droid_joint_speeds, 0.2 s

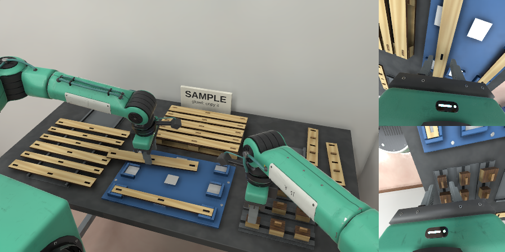R joints 109 70 -114 118 -87 82 -50, 489 -369 61, -1 0 -100, 99 12 -1, 39. L joints 95 15 -99 95 82 -83 4, 589 -13 50, 19 6 -98, -96 -21 -20, 45. Torso joints 546. Base. Camera -54 -440 731, 73 33 -60, 40 -91 -1

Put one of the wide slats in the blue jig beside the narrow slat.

[0.00, 0.00, 0.00, 0.00, 0.00, 0.00, 0.00, 0.65, 0.00, -0.01, 0.00, -0.02, 0.00, 0.00, -0.01, 0.59, 0.000, 0.000, 0.000, 0.00]
